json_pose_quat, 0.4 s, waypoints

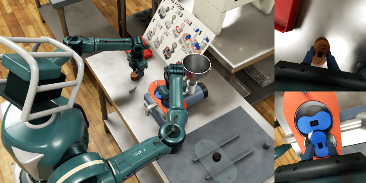R 555 3 128, 0 1 -100, 100 -6 0, 36. L 571 309 22, 1 -1 -100, 13 -99 1, 36. Base. Camera 23 -556 1172, 33 52 -79, 85 -53 0
{"right": {"position": [0.555, 0.003, 0.128], "rotation": [0.002, -0.727, -0.686, -0.005], "gripper": 0.036}, "left": {"position": [0.571, 0.309, 0.022], "rotation": [0.003, 0.998, 0.064, 0.004], "gripper": 0.036}, "base": [0.000, 0.000, 0.000]}

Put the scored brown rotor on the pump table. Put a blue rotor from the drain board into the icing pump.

{"right": {"position": [0.555, 0.003, 0.119], "gripper": 0.000}, "left": {"position": [0.571, 0.309, 0.023], "gripper": 0.000}}
